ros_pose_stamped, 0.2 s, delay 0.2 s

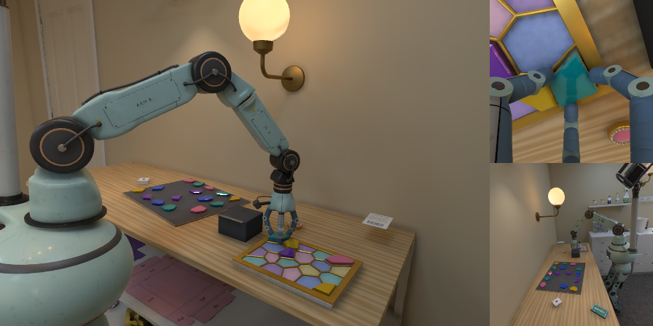R 502 -282 38, -1 0 -100, 87 49 0, 45, tips 0 -30 147, 26 15 146, -27 15 147. Base. Camera -320 -722 493, 79 57 -23, 59 -81 2
pose: {position: {x: 0.5019, y: -0.2824, z: 0.0381}, orientation: {x: -0.504, y: -0.864, z: 0.000, w: 0.004}}
gripper: {position: 0.0450}
thumb: {thumb_x: 0.0000, thumb_y: -0.0301, thumb_z: 0.1469}
index: {index_x: 0.0264, index_y: 0.0148, index_z: 0.1461}
middle: {middle_x: -0.0270, middle_y: 0.0153, middle_z: 0.1465}
base: {forward: 0.0000, left: 0.0000, turn_left: 0.000}

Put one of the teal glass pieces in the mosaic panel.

pose: {position: {x: 0.5018, y: -0.2824, z: 0.0428}, orientation: {x: -0.504, y: -0.864, z: 0.000, w: 0.004}}
gripper: {position: 0.0670}
thumb: {thumb_x: 0.0000, thumb_y: -0.0434, thumb_z: 0.1471}
index: {index_x: 0.0369, index_y: 0.0211, index_z: 0.1463}
middle: {middle_x: -0.0377, middle_y: 0.0218, middle_z: 0.1467}
base: {forward: 0.0000, left: 0.0002, turn_left: 0.000}
